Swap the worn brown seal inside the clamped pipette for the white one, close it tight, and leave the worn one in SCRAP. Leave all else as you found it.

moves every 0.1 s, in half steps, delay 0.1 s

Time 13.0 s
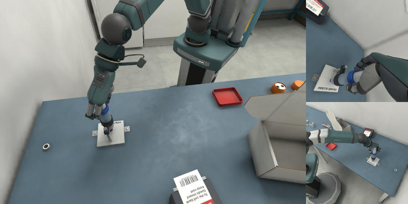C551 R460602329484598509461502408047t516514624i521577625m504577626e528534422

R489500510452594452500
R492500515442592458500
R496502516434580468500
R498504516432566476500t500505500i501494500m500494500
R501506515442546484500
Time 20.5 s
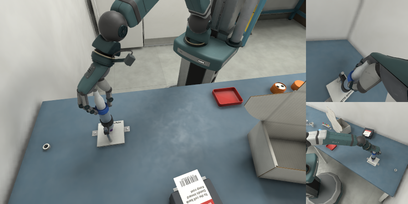C551 R460601329512598487421502438032t516522624i521569625m504569625e528532424

R514504495535404562500t500518496i500491498m500497499
R513508499527406568500t500515497i499493499m500498499
R512510503516418572500t499512498i499495499m500499499
R511512505508434572500t499510498i499496499
R507512506500452562500t498509498
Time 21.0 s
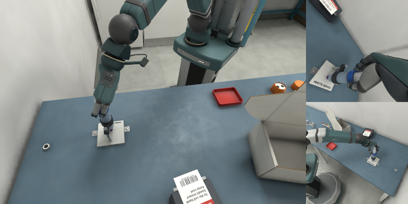C551 R461601329455589504493501400033t516521624i521569625m504570625e532530425

R503510505498470545500t499508499i500496500
R498506500502492511500t500503500i500498500m500499500
R495500497504516474500t500499500i501500500m500501500
R489498493502538447500t500497500i500502500m500503500
R485496492499556434500t500495500i500505500m500505500
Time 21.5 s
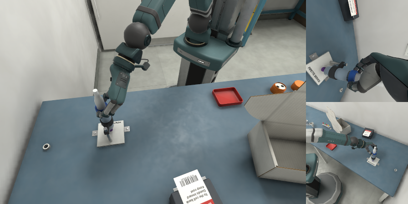C551 R461602329433574492513502401035t516521624i521570625m504571625e535527428

R485494494490572430500i499506500m500505500
R486494499482586430500t500497500i500505500
R485494503472594436500t499500500
R486496505462596444500
R489498510451594454500
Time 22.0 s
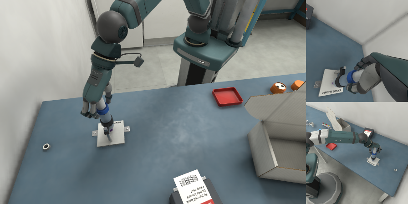C551 R460602329491599507453502412046t516515624i521577625m504577625e527534422

R493500513442590460500
R496504516434580466500
R498506516432566476500t500506500i500495500m500496500
R501506515440548484500
R502504509457528490500t500505500i500495500m500496500
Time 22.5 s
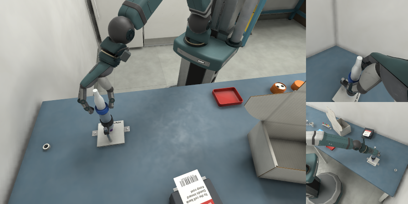C551 R459602330514583446403502477044t515517625i521576625m504576625e532527431

R500500500492504498500t500499500i500496500m500496500
R497496495528484504500t501508499i500496500m500499500
R496496489553462512500t502520495i499490497m500496498
R499494485563444521500t503532490i499483495m500492497
R499496485565426530500
